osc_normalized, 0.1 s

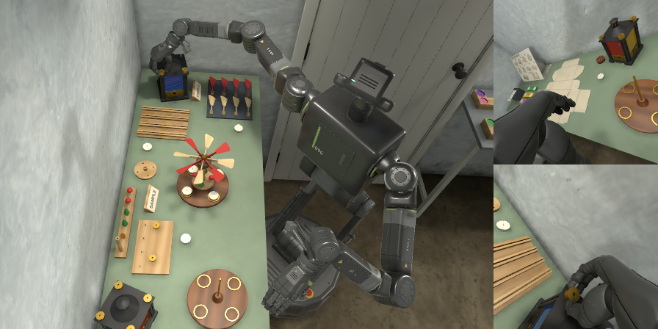R 158 -826 177, -1 0 -100, 94 -34 -1, 16, tips 14 32 124, 24 63 125, 6 63 125, -10 40 59, -21 39 53. L 483 203 287, 0 0 -100, -100 0 0, 96, tips 15 12 123, 21 -106 124, 4 -106 125, -13 -107 122, -28 -104 102. Base. Camera 939 374 1521, -45 -37 -81, -74 67 10

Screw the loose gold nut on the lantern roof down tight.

[0.004, 0.002, 0.003, -0.009, -0.009, -0.207, 0.97, 0.004, 0.008, -0.001, 0.000, 0.000, 0.000, 0.000, 0.000, 0.000, 0.006, 0.006, -0.003, 0.000, 0.000, 0.000, 0.000, 0.000, 0.000, 0.000, 0.000, 0.000, -1.00, 0.000, 0.000, 0.000, 0.000, 0.000, 0.000, 0.000, 0.000, 0.000, 0.000, 0.000, 0.000, 0.000, 0.000, 0.000, 0.000, 0.000, 0.000]
